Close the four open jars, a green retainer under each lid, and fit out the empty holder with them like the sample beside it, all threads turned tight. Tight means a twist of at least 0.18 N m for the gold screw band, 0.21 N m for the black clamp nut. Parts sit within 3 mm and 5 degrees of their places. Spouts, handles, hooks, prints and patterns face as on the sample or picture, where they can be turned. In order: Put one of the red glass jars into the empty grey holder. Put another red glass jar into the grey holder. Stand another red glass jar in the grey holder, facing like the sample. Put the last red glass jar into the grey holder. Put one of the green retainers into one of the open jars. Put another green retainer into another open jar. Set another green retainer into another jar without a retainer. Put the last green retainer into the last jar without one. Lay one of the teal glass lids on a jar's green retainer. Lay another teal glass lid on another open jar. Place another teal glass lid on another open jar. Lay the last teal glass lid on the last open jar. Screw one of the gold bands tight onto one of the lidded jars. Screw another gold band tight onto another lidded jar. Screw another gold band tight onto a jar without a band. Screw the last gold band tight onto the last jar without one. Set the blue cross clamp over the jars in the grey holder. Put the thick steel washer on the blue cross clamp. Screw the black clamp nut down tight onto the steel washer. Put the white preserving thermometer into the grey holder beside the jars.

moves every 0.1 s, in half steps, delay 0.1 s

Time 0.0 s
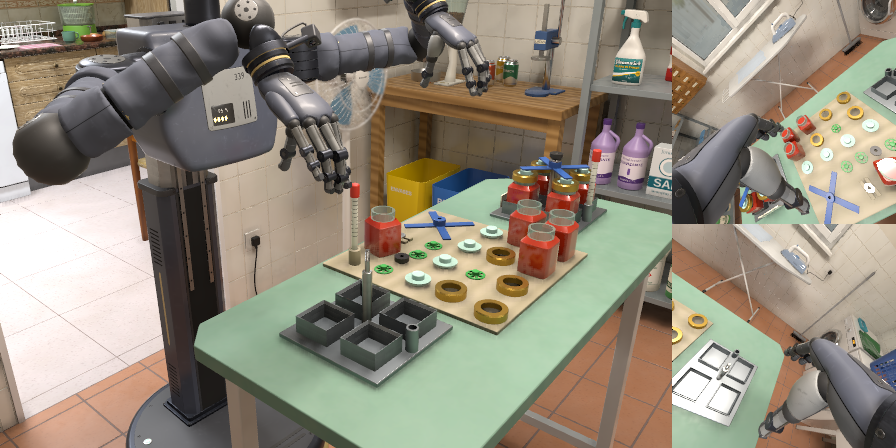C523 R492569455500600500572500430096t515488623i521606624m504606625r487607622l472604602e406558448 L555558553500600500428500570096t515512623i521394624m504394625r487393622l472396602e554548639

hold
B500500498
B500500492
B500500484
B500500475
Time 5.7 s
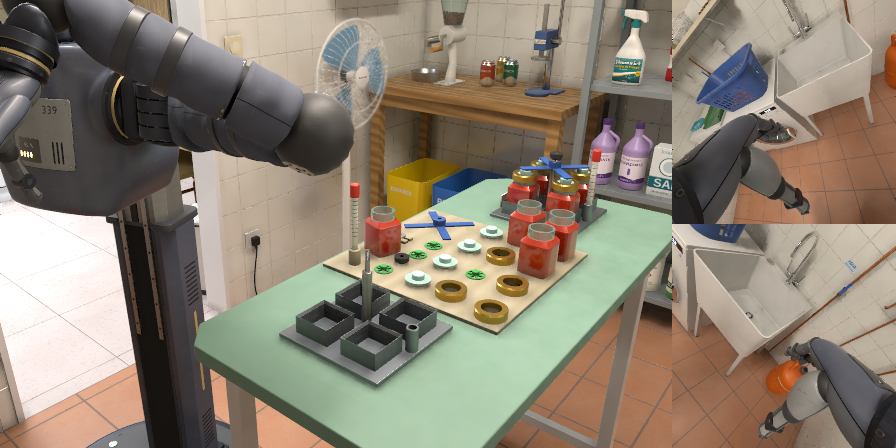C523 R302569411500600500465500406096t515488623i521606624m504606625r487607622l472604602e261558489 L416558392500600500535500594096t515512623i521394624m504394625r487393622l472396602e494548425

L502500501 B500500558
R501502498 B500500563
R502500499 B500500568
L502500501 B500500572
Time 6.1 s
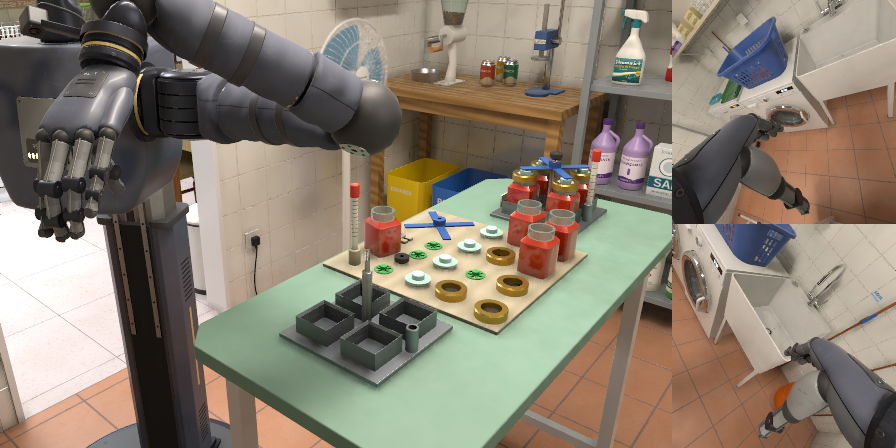C523 R324569396500600500482500402096t515488623i521606624m504606625r487607622l472604602e269558467 L440558399500600500518500598096t515512623i521394624m504394625r487393622l472396602e509548445

B500500575
B500500578
B500500581
B500500583
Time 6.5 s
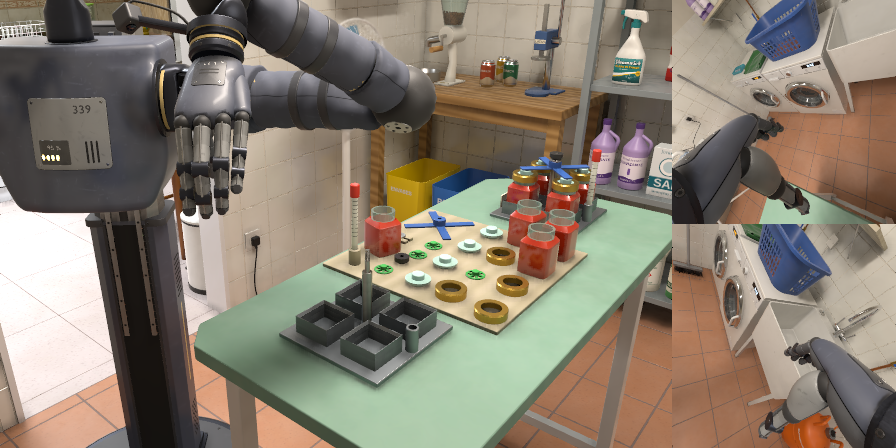C523 R355569384500600500505500400096t515488623i521606624m504606625r487607622l472604602e285558440 L467558413500600500495500600096t515512623i521394624m504394625r487393622l472396602e524548473

L501498502 B500500583
B500500584
B500500584
R499500502 B500500583
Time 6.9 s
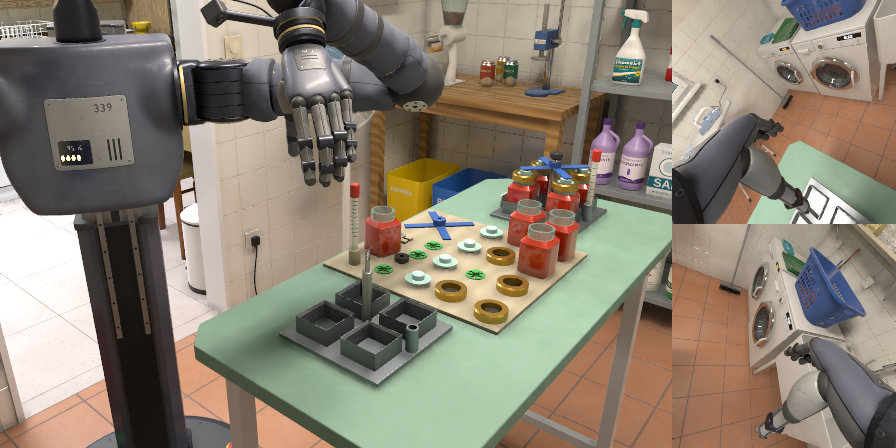C523 R392569379500600500530500405096t515488623i521606624m504606625r487607622l472604602e309558416 L493558436500600500470500595096t515512623i521394624m504394625r487393622l472396602e533548508

B500500581
B500500578
B500500575
L498500499 B500500572
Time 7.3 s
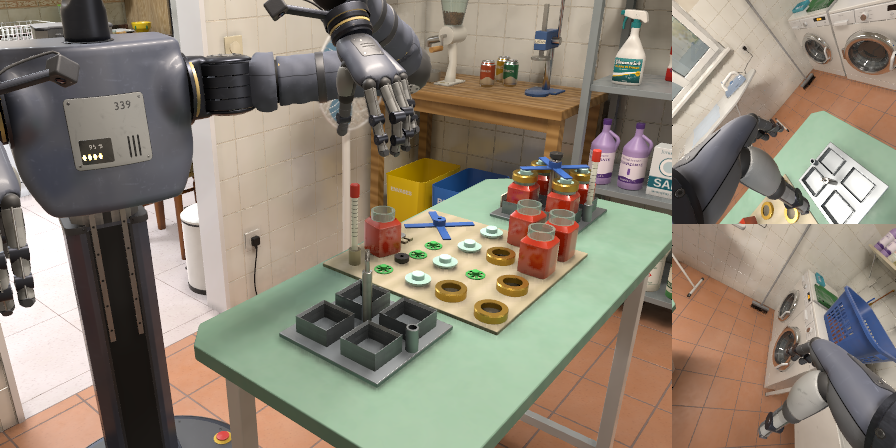C523 R427569383500600500553500415096t515488623i521606624m504606625r487607622l472604602e338558399 L511558463500600500448500585096t515512623i521394624m504394625r487393622l472396602e532548543

B500500569
B500500564
B500500558
B500500552
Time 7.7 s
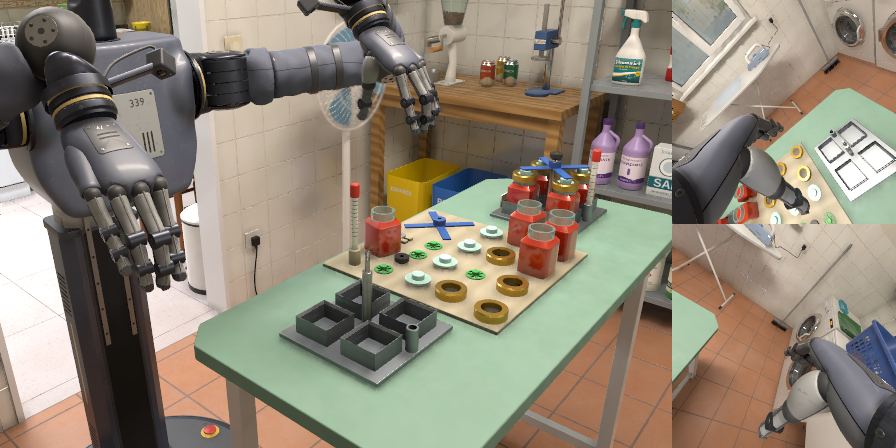C523 R454569393500600500569500427096t515488623i521606624m504606625r487607622l472604602e366558390 L521558488500600500431500573096t515512623i521394624m504394625r487393622l472396602e525548572

B500500547
R497500497 L499500498 B500500541
B500500534
R498500499 B500500527
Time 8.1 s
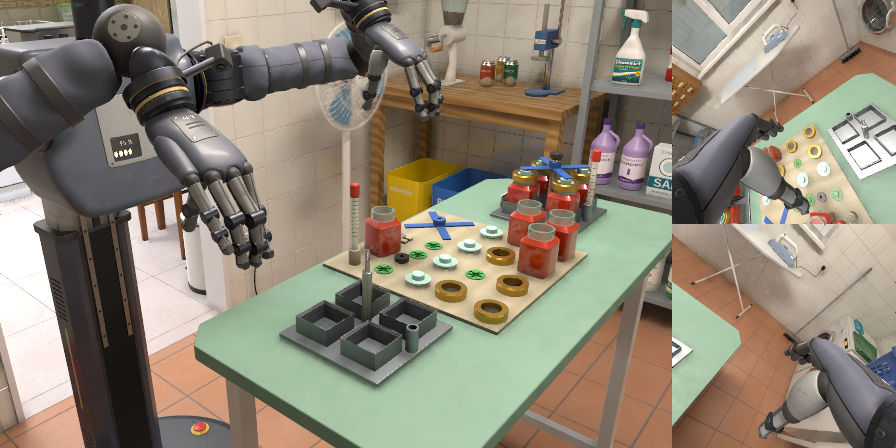C523 R471569403500600500578500437096t515488623i521606624m504606625r487607622l472604602e385558388 L525558506500600500422500563096t515512623i521394624m504394625r487393622l472396602e516548590

B500500520
R498500499 L499498498 B500500512
B500500505
R499500498
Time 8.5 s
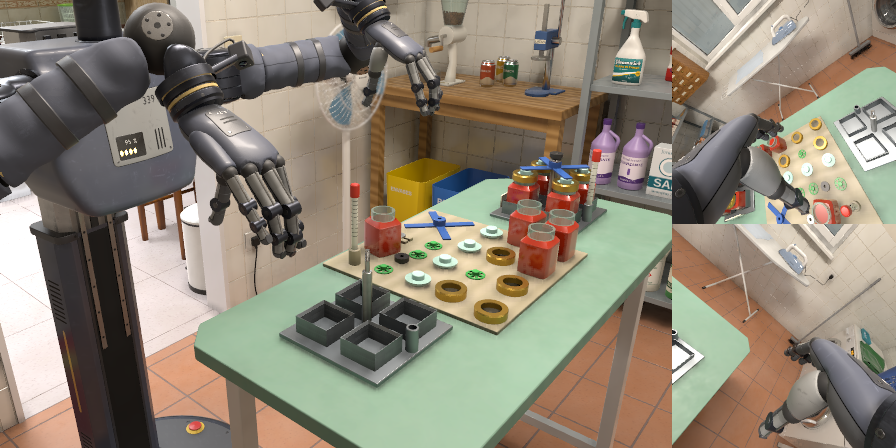C523 R478569407500600500581500442096t515488623i521606624m504606625r487607622l472604602e394558387 L525558513500600500419500558096t515512623i521394624m504394625r487393622l472396602e512548598

hold
hold
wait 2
Lr500501500
Li501500500m501500500r500518501l500505503
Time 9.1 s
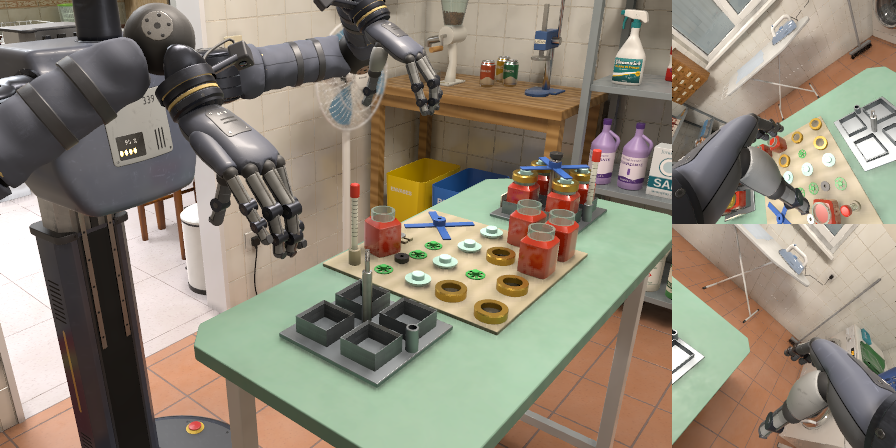C523 R477569407500600500581500442096t515488623i521606624m504606625r487607622l472604602e394558387 L525558513500600500419500558096t515512623i521394624m504394625r487393622l472396602e512548598

Li502500500r500547490l503533506
Li502500500m502500500r502562461l507560489
Lr503544450l507557460
Lr502518458l502529455
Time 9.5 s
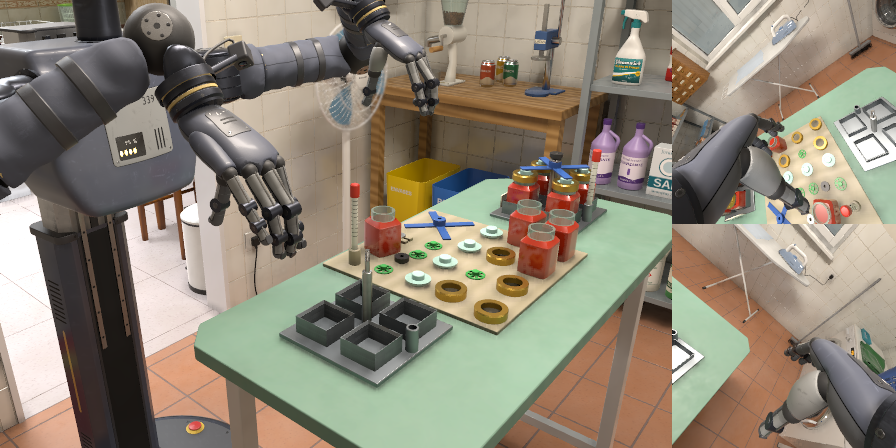C523 R477569407500600500581500442096t515488623i521606624m504606625r487607622l472604602e394558387 L525558513500600500419500558096t515512623i523395624m505394625r488442609l476431608e512548598

Ll501505469
Ll501500491
Lt500497501i501506501m500503500r500500497l501500496
R492500500500496500500 L500504500t500489501i501515501m500512500
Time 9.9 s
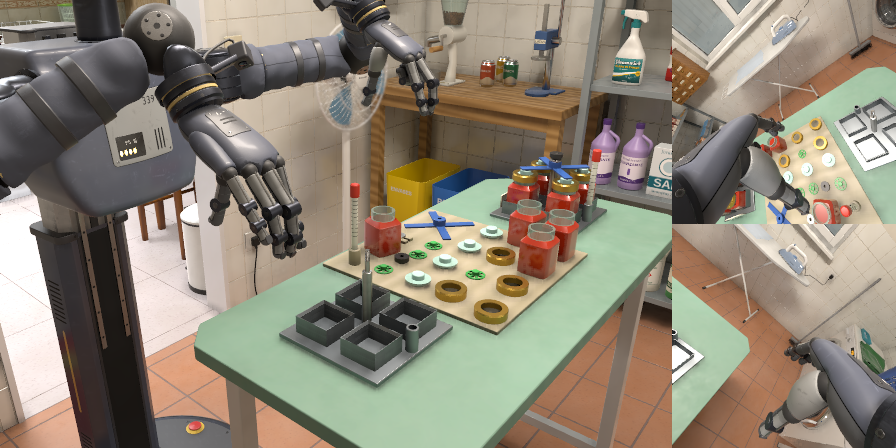C523 R477569407500600500581500442096t515488623i521606624m504606625r487607622l472604602e394558387 L525558513500600500419500558096t515512623i523395624m506394625r490460568l479462562e512548598

R481500501500490500500 L500512500t500489501i500514501m500512500
R473500499500486500500 L499530502t500488500i500511500m500512500
R470498498500484500500 L499548504500502500500t500489500i500504500m500512500
R469498499500484500500 L498568516500508500500t500494500i500504500m500505500
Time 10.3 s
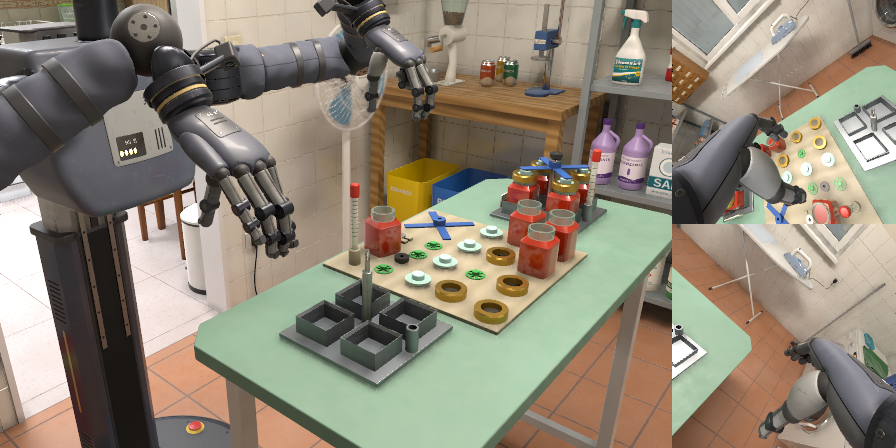C523 R474569407500600500585500447096t515488623i521606624m504606625r487607622l472604602e390559387 L525561513500600500419500558077t515500624i524410626m506407625r490460566l479461560e511549599

R468500501500482500500 L496580530500514500500t500494500i500504500m500505500
R469500499500482500500 L495584546498522499500t500493500i500503500l500500499
R469498499500484500500 L494584557498528499500t500498500
R469498499500484500500 L493584560500532500500t500493500i500504500m500504500r500500499
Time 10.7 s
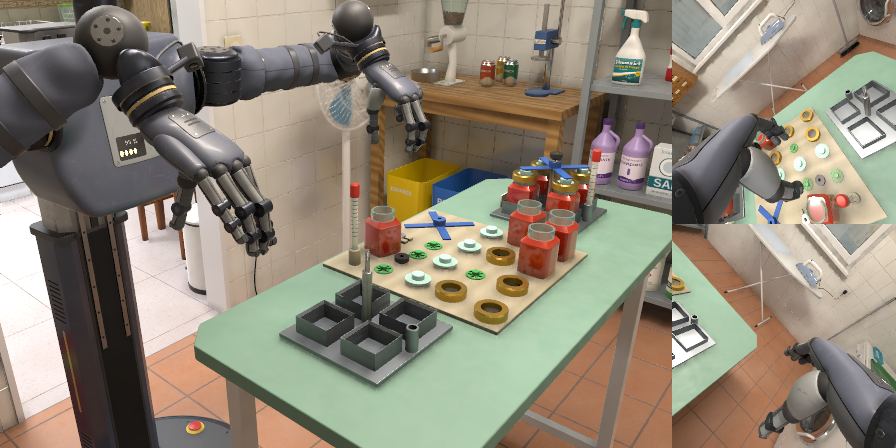C523 R467569406500600500591500459096t515488623i521606624m504606625r487607622l472604602e381560385 L525578519500600500425500567061t515491624i524415626m506414625r490460566l479461560e502554612

R469500499500484500500 L493584560500532500500t500501500i500501500m500501500r500500501
R471502498500486500500 L496584557500530500500r500500501
R478500498500488500500 L496584551500526500500l500500501
R486500498500492500500 L496574534498518499500i500499500
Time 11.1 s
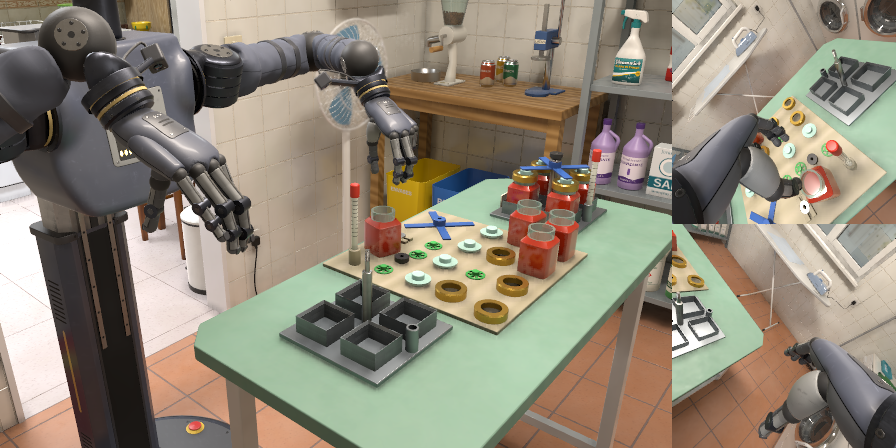C523 R460569406501600499596499470096t515488623i521606624m504606625r487607622l472604602e372560385 L523599533500600500445500584058t515489624i524417626m506416625r490460566l479461559e482549630

L499562518498510499500
R500500500 L502542507500504500500r500500499
L501520502
L500506500
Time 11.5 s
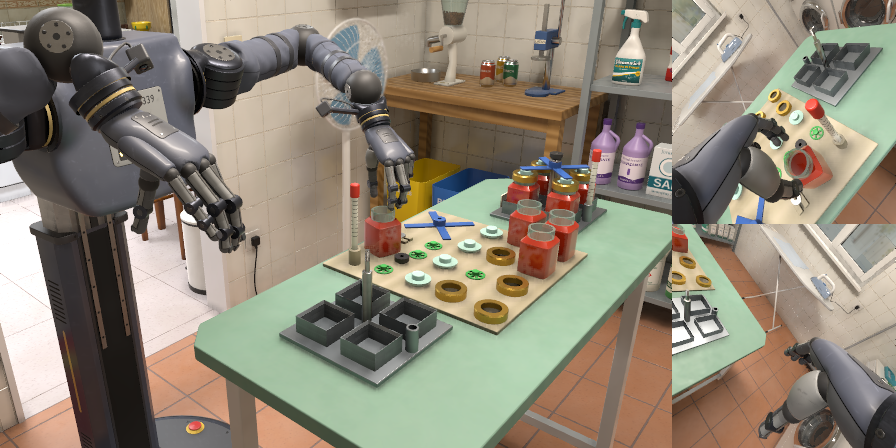C523 R459569406500600500596499473096t515488623i521606624m504606625r487607622l472604602e370560385 L523610537500600500451500587059t515490624i524416626m506416625r490460567l478461560e480548630

hold
hold
hold
L498508499
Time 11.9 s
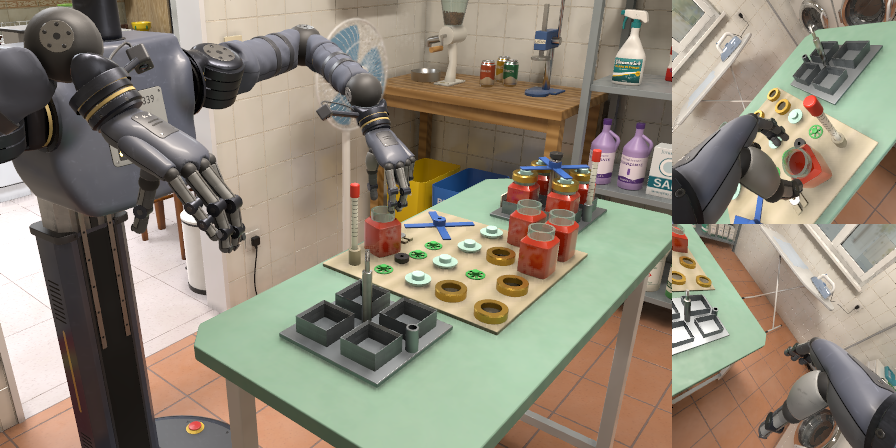C523 R459569406500600500596499473096t515488623i521606624m504606625r487607622l472604602e371560385 L523611537500600500451500587059t515490624i524416626m506416625r490460566l478461560e480548630

L496514501
L496518501
L498520501
L498518499
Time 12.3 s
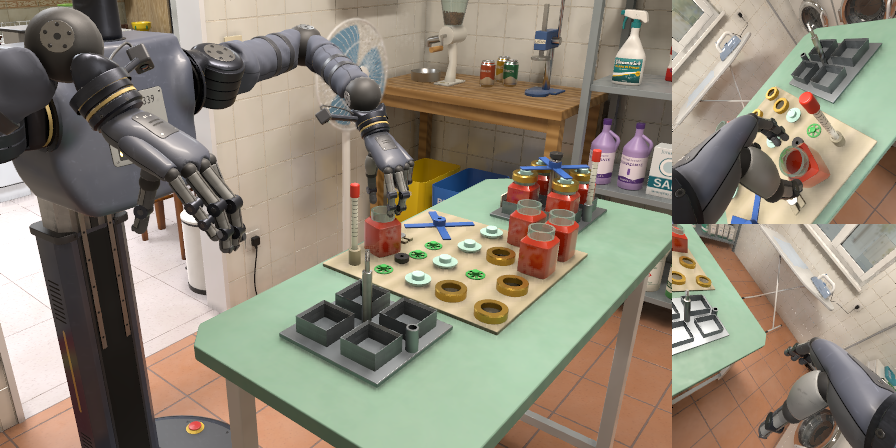C523 R459569406500600500596499473096t515488623i521606624m504606625r487607622l472604602e371560385 L523613537500600500451500587059t515490624i524416626m506416625r490460566l478461560e480548630

L500514500t500496500i500504500m500504500
L500508500t500495500m500505500
L500504500t500495500i500505500m500505500
Lt500496500i500505500m500505500
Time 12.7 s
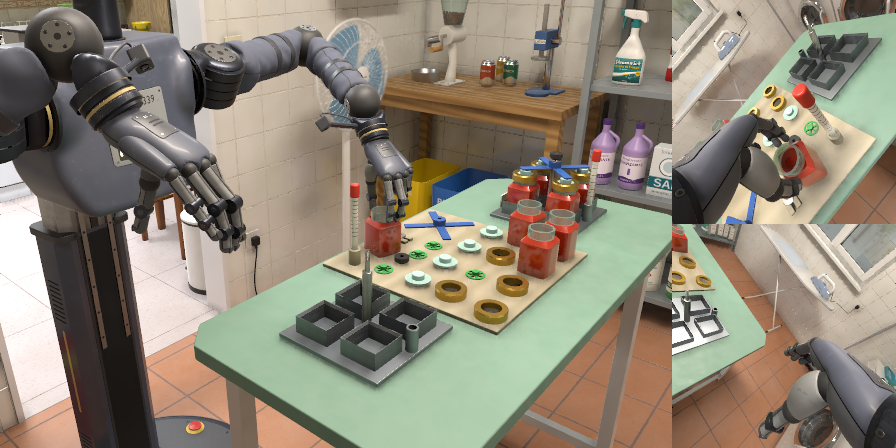C523 R459569406500600500596499473096t515488623i521606624m504606625r487607622l472604602e371560385 L522617537500600500451500587052t515487624i524419626m506420625r490460566l478461560e481548630

Lt500496500i500505500m500505500
Lt500496500i500506500m500505500
Lt500496500i500506500m500505500
Lt499500500i500501500m500501500
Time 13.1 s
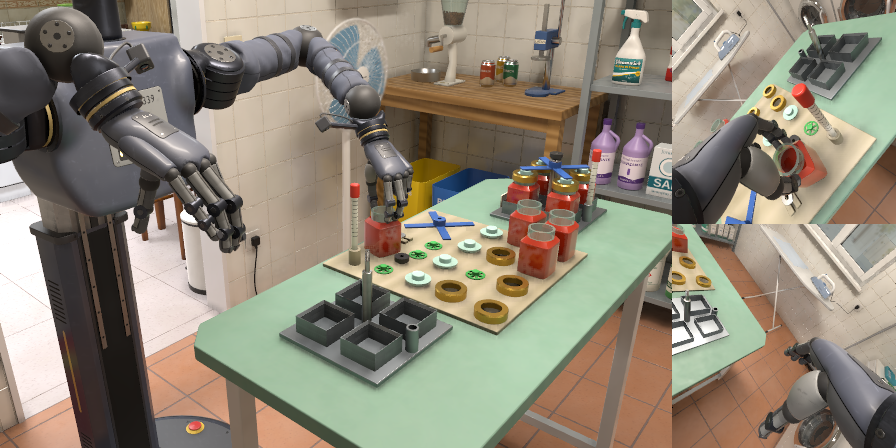C523 R459569406500600500596499473096t515488623i521606624m504606625r487607622l472604602e371560385 L522617537500600500451500587044t515484625i524424626m506425626r490460566l478461560e481548630

Lt500492499i499504499m500504499r500500499l501500499
Lt501483497i499507498m500507497r500500497l501500497
Lt502477495i499510498m500510497
Li499510498m500510497r500500497l501500497
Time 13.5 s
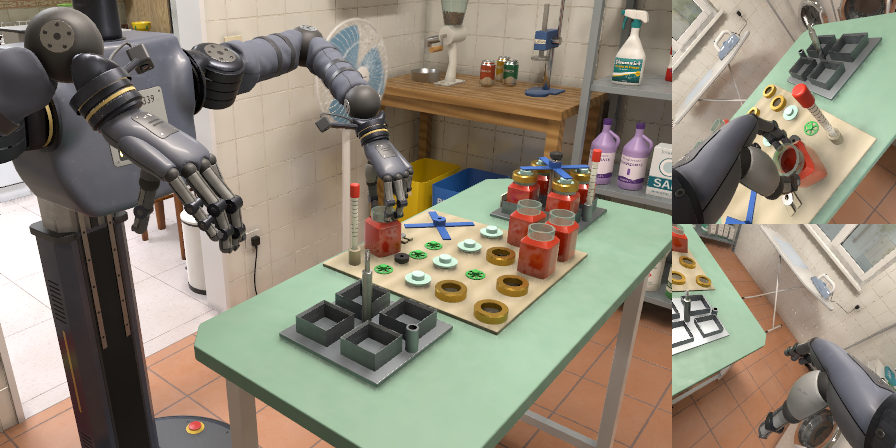C523 R459569406500600500596499473096t515488623i521606624m504606625r487607622l472604602e371560385 L522617537500600500451500587041t515482624i524426625m506426625r490460564l479461558e481548630

L500494500t502478495i499512498m500512497r500500497l501500497
L500484500e495506505
L501462496r500500497l500500498
L505442489m500511497r500499497l500500498
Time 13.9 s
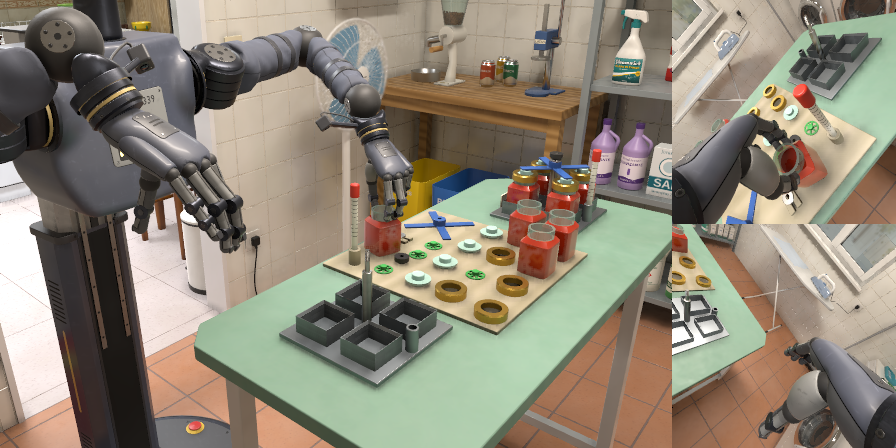C523 R459569406500600500596500473096t515488623i521606624m504606625r487607622l472604602e371560385 L523615537500600500451500587040t515482624i524426625m506426625r490460561l479461555e481549630

L518424472500498500500
L532418453500496500500r500499498l500499498
L539422434500494500500
L543432423500494500500
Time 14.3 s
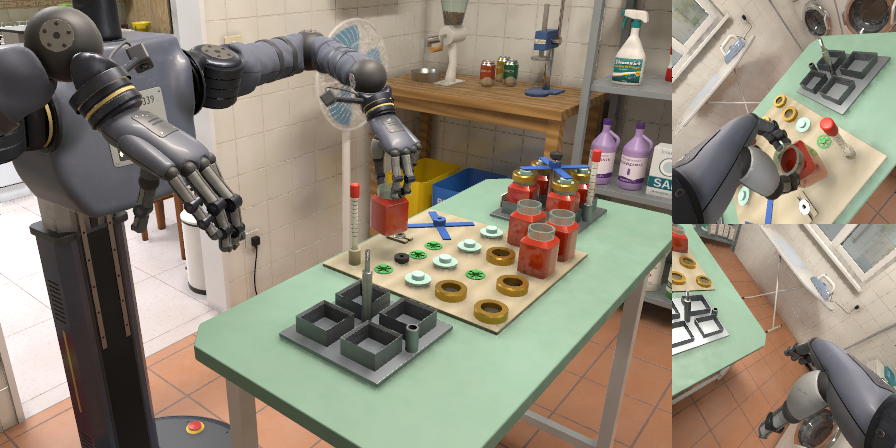C523 R459569406501600499596499473096t515488623i521606624m504606625r487607622l472604602e371560385 L526601531500600500449500586040t515482624i524426625m506426625r490459558l479461553e486551627

L543444415500492500500r499499499l500499499
L538458409500492500500e580518415
L529474404501492498500e572512406
L522488400501490498500t502478495r500499499l500499499e564508408
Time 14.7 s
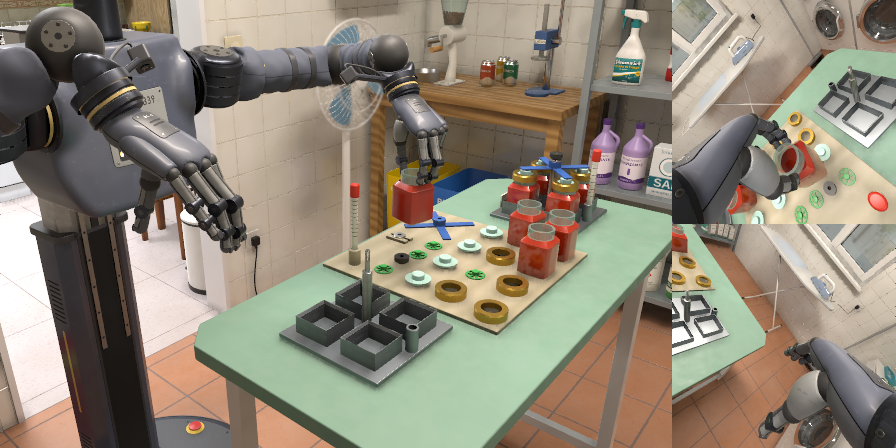C523 R459569406500600500596500473096t515488623i521606624m504606625r487607622l472604602e371560385 L536589513499600500445500583040t515482624i524426625m506426625r490459557l478459552e504557610

L511496401500490500500
L503496403498490499500
L492496404499490498500
L481498405501490498500
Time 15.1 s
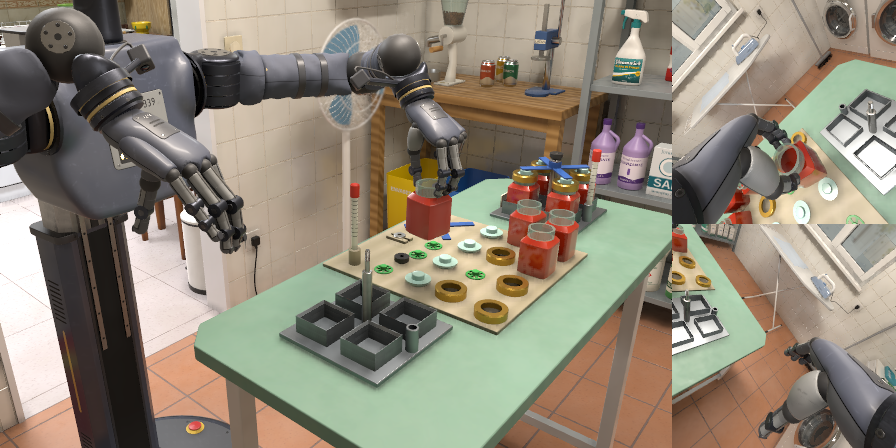C523 R459569406500600500596500473096t515488623i521606624m504606625r487607622l472604602e371561385 L539588492499600500439500579040t515482624i524426625m506426625r490458556l478458551e516558589

L469498406500492500500
L460498407498492499500
L451496409499490498500
L442496411501490498500
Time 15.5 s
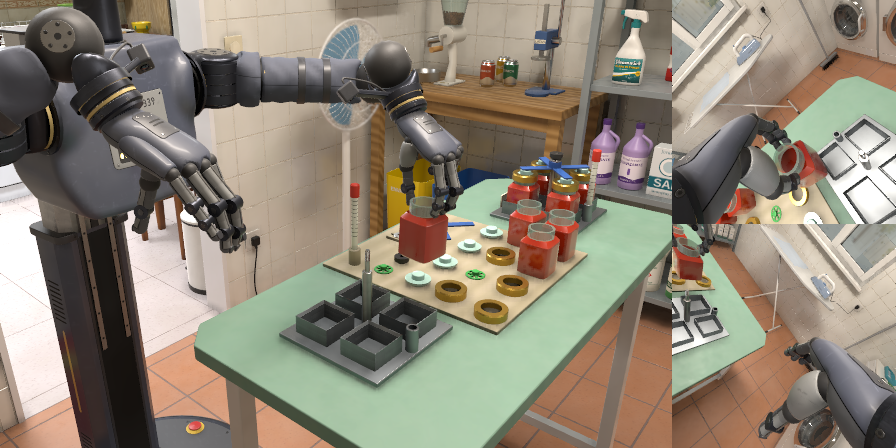C523 R459569406500600500596500473096t515488623i521606624m504606625r487607622l472604602e371561385 L533588471499600500434500575040t515482624i524426625m506426625r490458556l478458551e521559568

L433498414500492500500
L429500422498492499500e492490410
L440508439498494499500
L456520458500496500500
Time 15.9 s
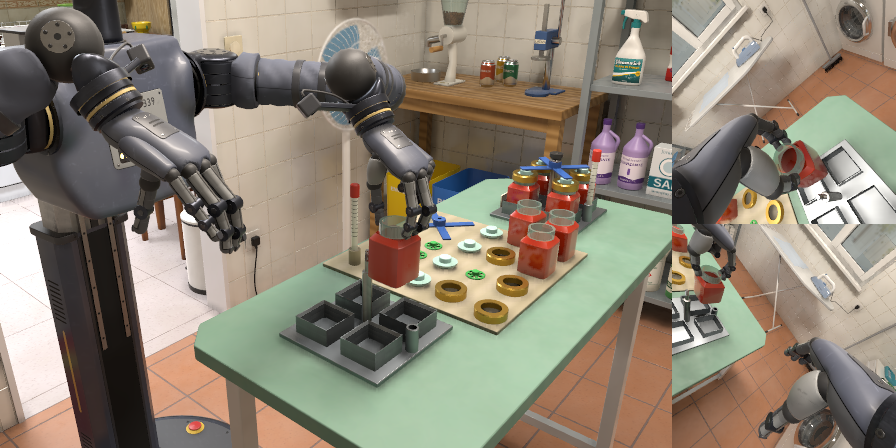C523 R459569406500600500596500473096t515488623i521606624m504606625r487607622l472604602e371561385 L519588452500600500429500570040t515482624i524426625m506426625r490458556l478458551e521558547

L474542480
L491560493
L498566499
L499560502
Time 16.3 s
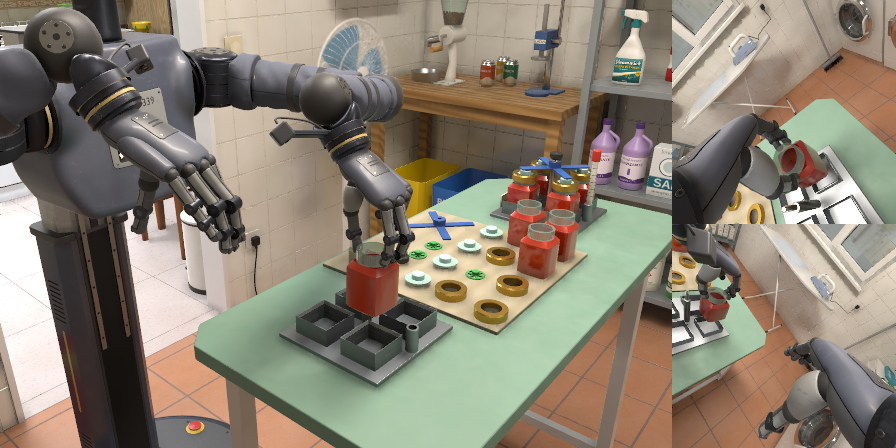C523 R459569406500600500596500473096t515488623i521606624m504606625r487607622l472604602e371561385 L513597446500600500427500569040t515482624i524426626m506426625r490458556l478458551e519562540

L499540502
L499520502
hold
hold
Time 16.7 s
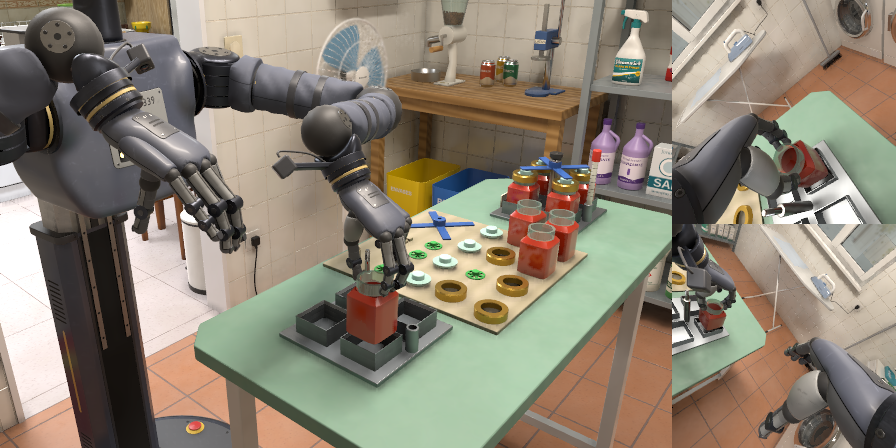C523 R459569406500600500596500473096t515488623i521606624m504606625r487607622l472604602e371561385 L513607446500600500427500569040t515482624i524426626m506426626r490458556l478458551e519568541

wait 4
L499496502
hold
hold
hold
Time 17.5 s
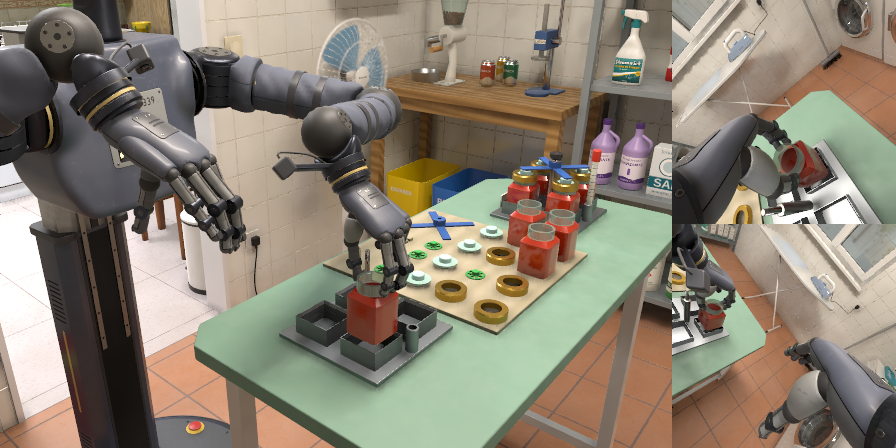C523 R459569406500600500596500473096t515488623i521606624m504606625r487607622l472604602e371561385 L513607446500600500427500569040t516482624i524426626m506426626r490458556l478458551e519568541

L498502501
L497508503
L499514504
L499518502e499506504
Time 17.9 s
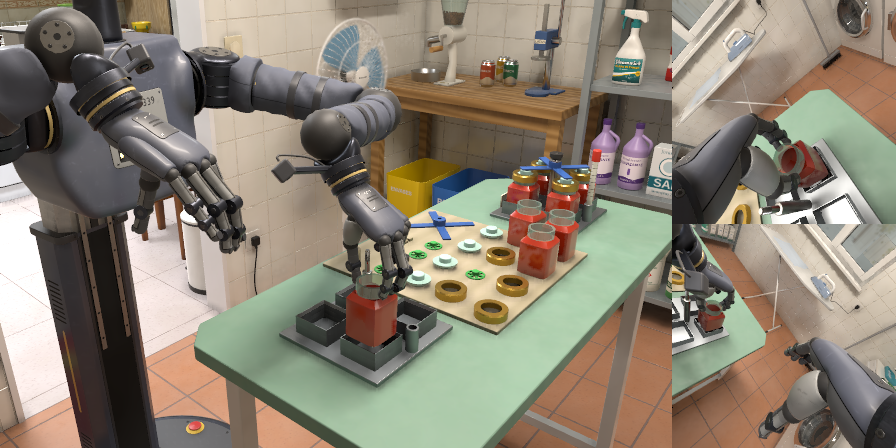C523 R459569406500600500596500473096t515488623i521606624m504606625r487607622l472604602e371561385 L513608447500600500427500569040t515482624i524426626m506426626r490458556l478458551e519568541

L500522500e498504499
L500522500e498506499
L498520499
L500516500
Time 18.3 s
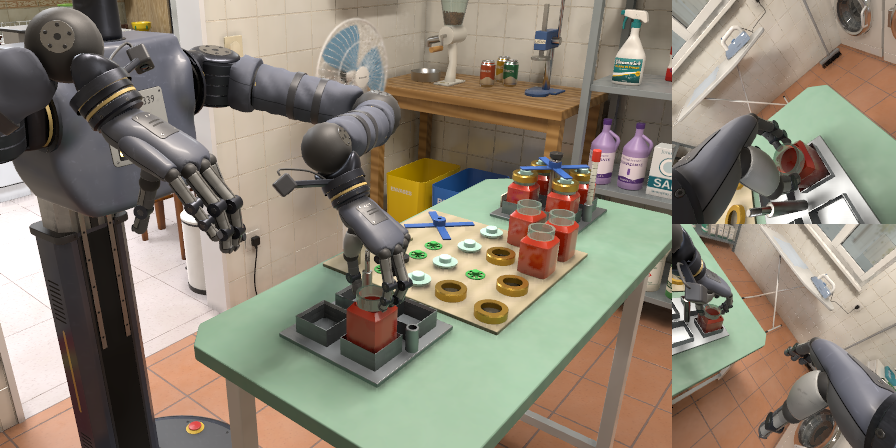C523 R459569406500600500596500473096t515488623i521606624m504606625r487607622l472604602e371560385 L513614447500600500427500569040t516482624i524426626m506426626r490458556l478458551e519570542

L499512502
L499506502
Lt503478495r500499500
L500500500t502483497i499509498m500509497
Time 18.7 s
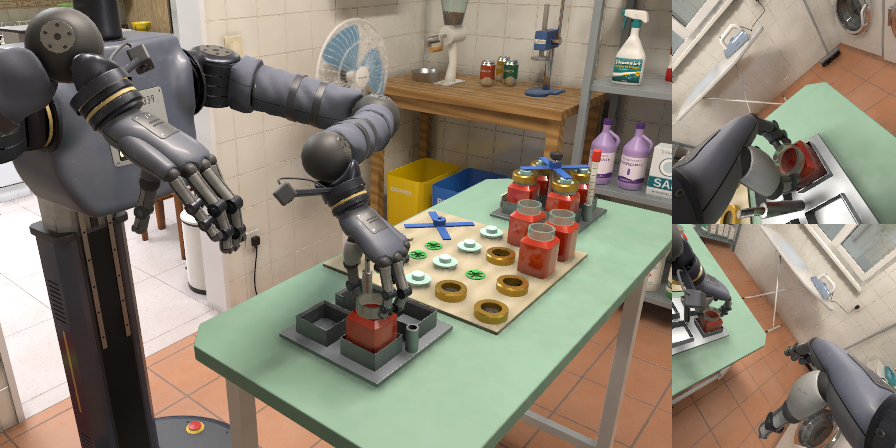C523 R459569406500600500596500473096t515488623i521606624m504606625r487607622l472604602e371560385 L513616447500600500427500569040t516482624i524426626m506426626r490458556l478458551e518572542

Lt500494499i500503499m500503499
L498498499t499501500i500499500m500499500r500501500
Lt499502500i500498500m500498500
Lt500503500i500497500m500497500
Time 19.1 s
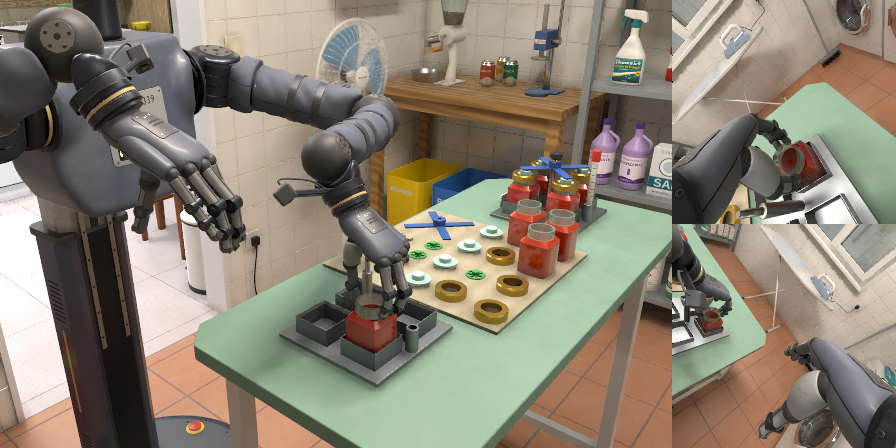C523 R459569406500600500596499473096t515488623i521606624m504606625r487607622l472604602e371560385 L512616447500600500427500569043t516484624i524425625m506425626r490458556l478458551e518572542

L499498502t500503500i500496500m500496500
Lt500506500i500493500m500493500r500501504l500502504
Lt499504500l500501503
Li499496500r500501507l501502505
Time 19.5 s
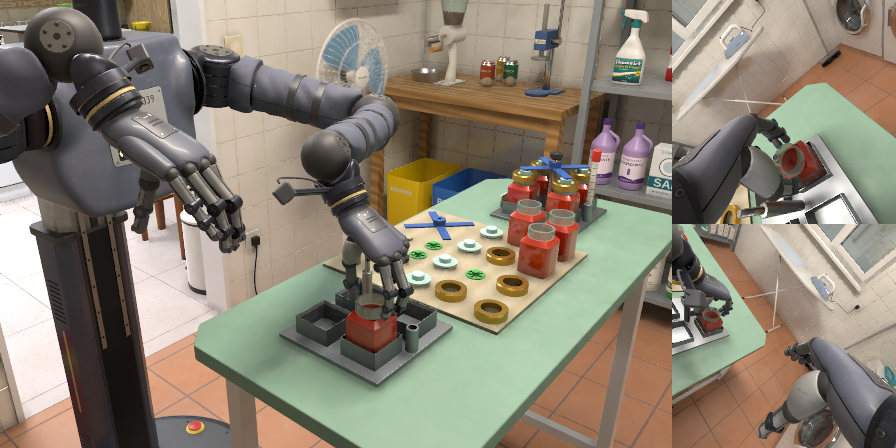C523 R459569406500600500596499473096t515488623i521606624m504606625r487607622l472604602e371560385 L512616447500600500427500569054t516488625i524419625m506419626r490459558l478460553e518572542

Li499499500
L500502500r500500504l500500502
Lr500500502l500500502
Lr500500502l501501502
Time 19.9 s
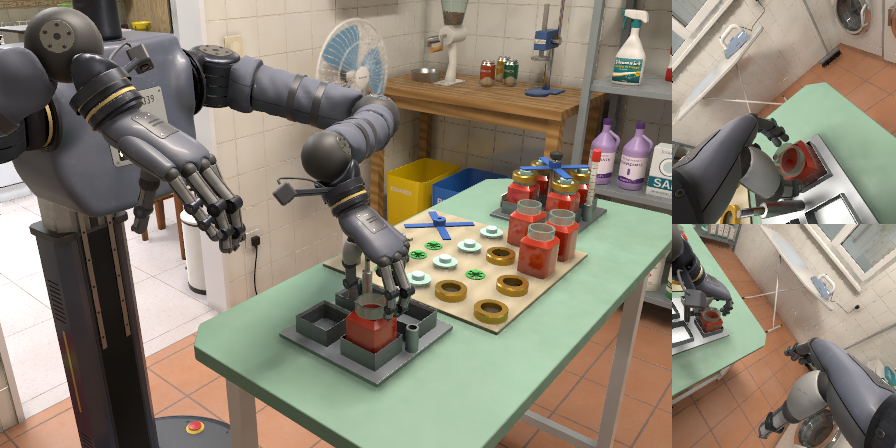C523 R459569406500600500596499473096t515488623i521606624m504606625r487607622l472604602e371560385 L512616447500600500427500569057t515490624i523417625m506417625r490459564l478460556e518572542

Ll501501503
Lr500500501
L500496500
L500490500
L500474500
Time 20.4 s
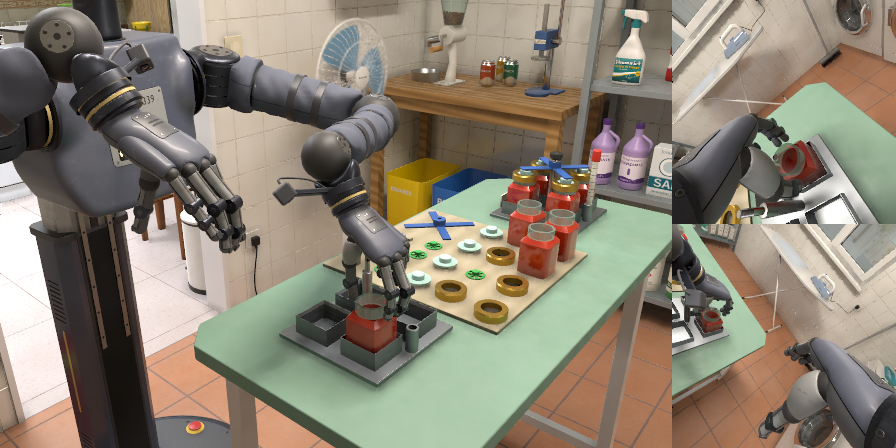C523 R459569406500600500596499473096t515488623i521606624m504606625r487607622l472604602e371560385 L513616447500600500427500569057t515490624i523417625m506417625r490460566l479461559e518572542

L500454500
L509444505500498500500t500501500i500499500m500498500
L523446508
L545462517500498500500
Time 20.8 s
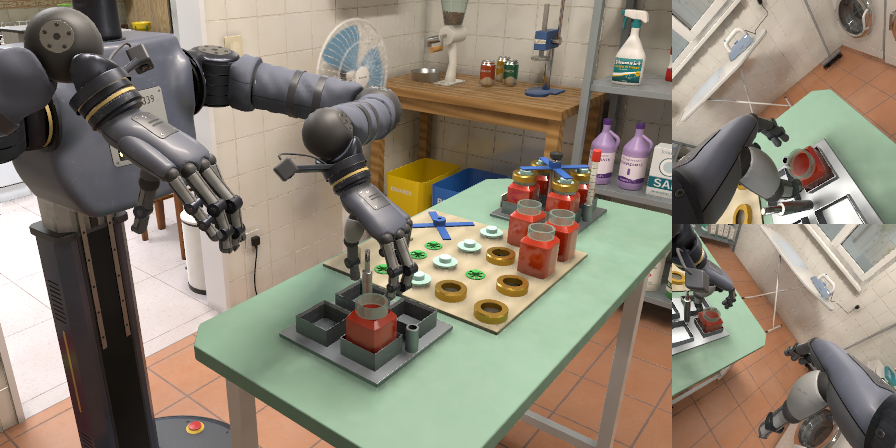C523 R459569406500600500596499473096t515488623i521606624m504606625r487607622l472604602e371560385 L515605448500600500427500568059t515490624i523417625m506416625r490460566l479461559e519567542

L571480527500496500500i500499500e509482536
L589496538500494500500e509486548
L596504544500494500500
L596508550500494500500
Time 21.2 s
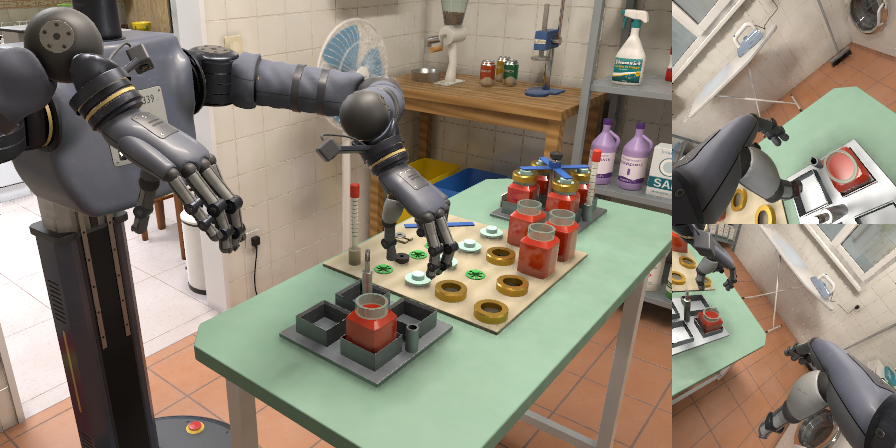C523 R459569406500600500596499473096t515488623i521606624m504606625r487607622l472604602e371560385 L530603454500600500425500566060t515491624i524416625m506416625r490460566l479461559e521564549

L595510552500494500500
L592512555500494500500
L589510559501492498500
L586510564501492498500e498498545
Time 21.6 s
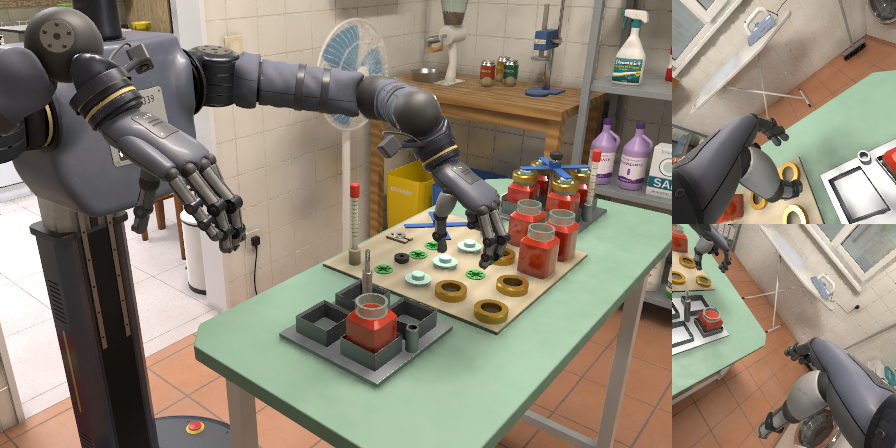C523 R459569406500600500596499473096t515488623i521606624m504606625r487607622l472604602e371560385 L551605465500600500422500562060t515491624i524416625m506416625r490460566l479461559e521565559

L583510567498494499500e498496545
L580510571498494499500e496498545
L577510572500494500500e495500538
L574510575500494500500e496498534
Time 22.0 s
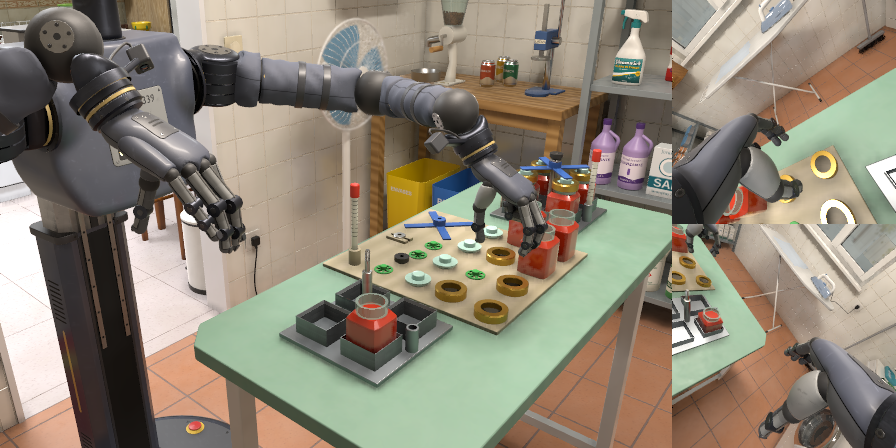C523 R459569406500600500596499473096t515488623i521606624m504606625r487607622l472604602e370560385 L569607480500600500419500558060t515491624i524416625m506416625r490460566l479461559e521565569

L571510578501494498500e493500538
L570508584501494498500e492502537
L565510587500492500500e493498533
L558510583500494500500
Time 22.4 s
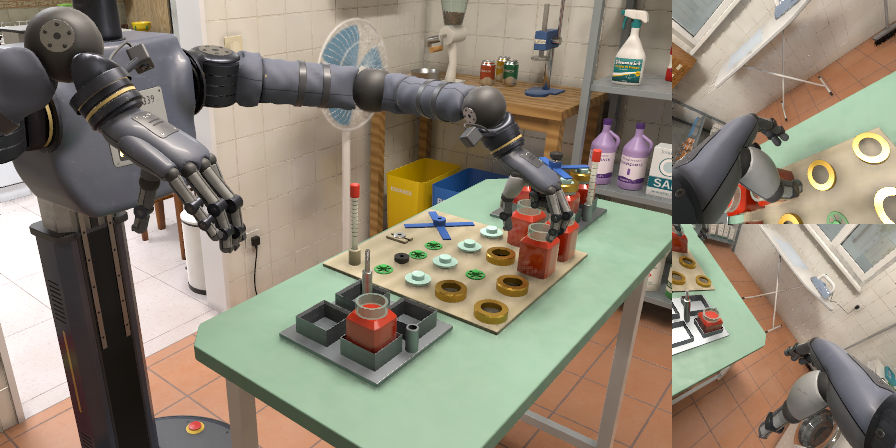C523 R459569406500600500596499473096t515488623i521606624m504606625r487607622l472604602e371560385 L584609498500600500416500554060t515491624i524416625m506416625r490460566l479461559e519565577

L550508574500494500500
L536506556
L520504531
L508502515
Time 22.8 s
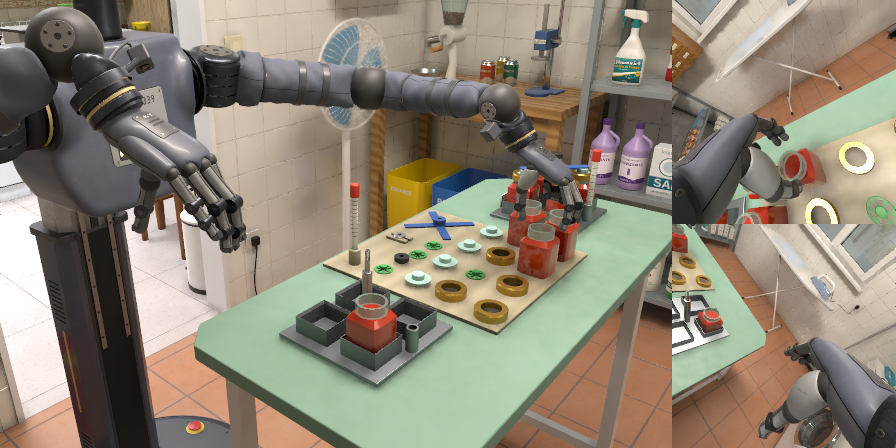C523 R459569406500600500596499473096t515488623i521606624m504606625r487607622l472604602e371560385 L594611512500600500414500551060t515491624i524416625m506416625r490460566l479461559e518565582

L503500505
hold
hold
hold
L498506501
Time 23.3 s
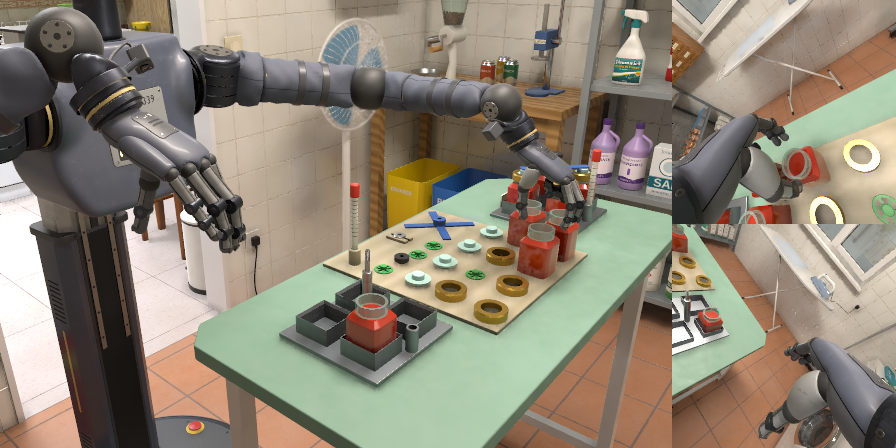C523 R459569406500600500596500473096t515488623i521606624m504606625r487607622l472604602e371560385 L595611513500600500414500551060t515491624i524416625m506416625r490460566l479461559e518565583

L496514501
L496518501
L498520499
L500518500
